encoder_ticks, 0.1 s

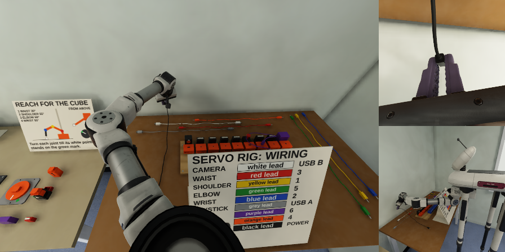R joints -42 93 98 70 109 66 121, 964 118 945, 45 20 -87, -40 91 0, 11. Torso joints 684. Base. Camera 250 -3 1477, 69 -3 -72, -4 -100 0
1575,3105,3164,2848,3292,2804,3428,11,684,0,0,2048

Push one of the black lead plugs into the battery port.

1609,3140,3137,2788,3222,2902,3401,0,684,0,0,2048
